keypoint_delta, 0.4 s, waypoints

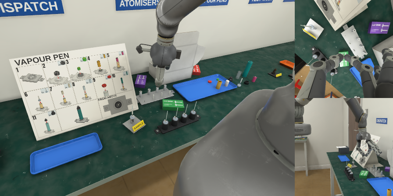R 72 403 644, -2 99 11, 13 -10 99, 1, tips 0 -13 175, 30 114 165, 0 11 178, -30 110 168. Camera 1354, 3 61 79, 100 -6 0

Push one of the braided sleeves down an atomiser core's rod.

R588490461502499503506501493t500503499i500496502m500496498r500500500
